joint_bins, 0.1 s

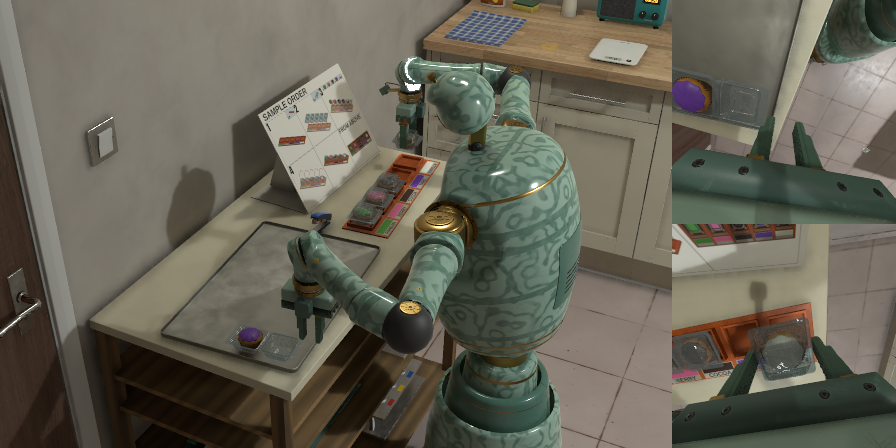R joints 130 77 -116 95 132 -110 46, 471 -484 94, 0 2 -100, 10 -100 -1, 74. L joints 99 106 -82 136 130 -112 -18, 303 429 76, 1 -1 -100, -99 -10 0, 26. Torso joints 237. Base. Camera -430 1733 1275, 39 -76 -53, -89 -45 -1

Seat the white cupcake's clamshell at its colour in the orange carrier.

128 128 128 128 128 129 127 165 128 128 128 128 128 128 128 60 128 128 128 128
